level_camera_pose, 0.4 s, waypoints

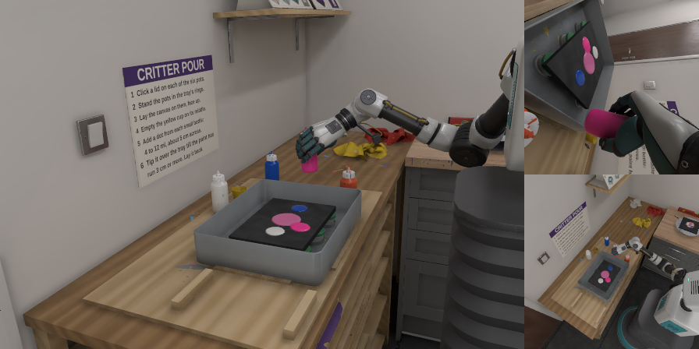R 124 384 1306, -59 72 35, -59 -9 -80, 42, tips 15 17 125, 21 74 126, 4 73 125, -13 69 122, -27 71 110. Base. Camera 568, -1 32 95, 100 4 0
R531596576441572535441491420042t500500500i500500500m500500500r500500500l500500500 B500500500

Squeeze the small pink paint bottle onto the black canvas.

R530613599437559550437499422027t501518497i500488497m500496499r500498500l501499499
